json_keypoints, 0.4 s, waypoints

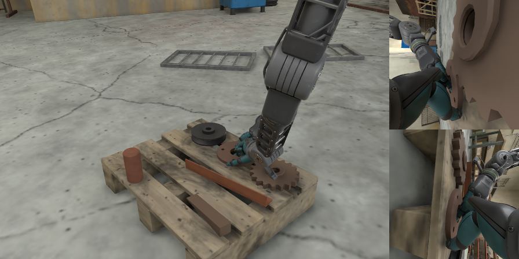R 115 -206 132, 72 -29 -63, 39 92 2, 30, tips 12 15 124, 14 76 125, 6 43 74, -10 40 65. L 162 -117 132, 64 -44 -63, 56 83 -2, 27, tips 12 -16 124, 14 -74 125, 6 -44 71, -10 -40 63. Base. Camera 397 814 780, -9 -87 -48, -99 13 -4
{"right": {"points": [28.1, -170.3, 206.9, 105.0, -228.4, 131.2, 124.4, -182.6, 132.0], "thumb": [11.7, 14.8, 124.3], "index": [13.6, 75.5, 125.5], "middle": [6.2, 43.3, 73.6], "ring": [-9.9, 40.4, 65.2]}, "left": {"points": [85.9, -63.8, 207.9, 175.3, -97.1, 131.4, 148.9, -136.4, 132.3], "thumb": [11.9, -16.3, 124.1], "index": [13.8, -73.8, 125.3], "middle": [6.1, -43.6, 71.1], "ring": [-10.0, -40.2, 63.4]}, "base": [0.0, 0.0, 0.000]}

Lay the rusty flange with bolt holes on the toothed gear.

{"right": {"points": [28.0, -171.3, 206.4, 106.4, -222.4, 129.6, 118.9, -193.2, 129.5], "thumb": [17.7, 48.8, 115.3], "index": [19.7, 40.9, 114.2], "middle": [6.3, 43.2, 68.4], "ring": [-9.9, 40.4, 61.0]}, "left": {"points": [86.7, -63.3, 208.1, 172.1, -101.7, 131.4, 153.9, -129.1, 131.8], "thumb": [17.9, -50.3, 115.1], "index": [19.8, -40.3, 114.2], "middle": [6.1, -43.7, 66.1], "ring": [-9.9, -41.3, 58.3]}, "base": [-0.9, -0.1, 0.000]}
